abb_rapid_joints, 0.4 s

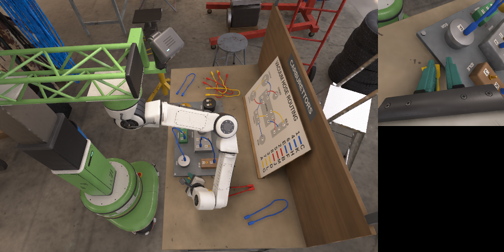R joints -4 77 132 96 -97 -92 -73, 524 -103 34, -31 69 -65, 48 71 52, 22. Torso joints 483. Base. Camera 592 -495 1125, -5 55 -84, 100 0 -7
MoveAbsJ [-3.6,76.9,132.5,96.2,-96.9,-92.0,-73.2], vmax, fine, tool0;
g_MoveTo 21.6;
Set_torso [482.9];
Set_base [0.0,0.0,0.0];

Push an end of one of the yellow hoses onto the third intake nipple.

MoveAbsJ [-8.2,74.0,131.2,91.1,-100.4,-92.8,-56.9], vmax, fine, tool0;
g_MoveTo 22.0;
Set_base [0.0,-0.1,0.0];
